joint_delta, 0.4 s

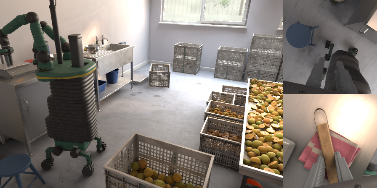R joints 5 42 -6 111 -14 21 70, 482 -316 923, 8 -18 -98, -92 -39 0, 22. L joints 79 0 75 121 0 60 -2, 380 219 1154, -1 -1 -100, 4 -100 0, 24. Torso joints 733. Base. Camera -1052 1798 1663, 16 -91 -39, -98 -17 1

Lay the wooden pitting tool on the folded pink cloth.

R491502493500498499507514 L500501500500499500501500 B500500500
